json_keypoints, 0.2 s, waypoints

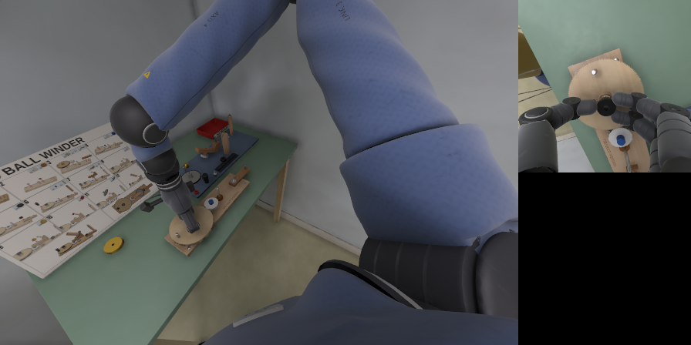R 494 31 67, -1 1 -100, 99 17 -1, 21, tips 0 -23 159, 15 21 160, -15 21 160. Base. Camera 129 -40 578, 63 -32 -70, -45 -89 0
{"arm": {"points": [495.1, 29.7, 186.8, 473.6, 27.2, 67.0, 514.0, 34.1, 66.6], "thumb": [0.0, -22.7, 158.6], "index": [15.2, 20.5, 160.3], "middle": [-15.2, 21.0, 160.4]}, "base": [0.0, 0.0, 0.000]}

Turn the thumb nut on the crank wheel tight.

{"arm": {"points": [494.6, 30.2, 186.8, 480.1, 31.8, 66.9, 506.6, 31.3, 66.7], "thumb": [0.0, -20.7, 156.6], "index": [15.2, 18.5, 158.3], "middle": [-15.2, 18.0, 158.4]}}
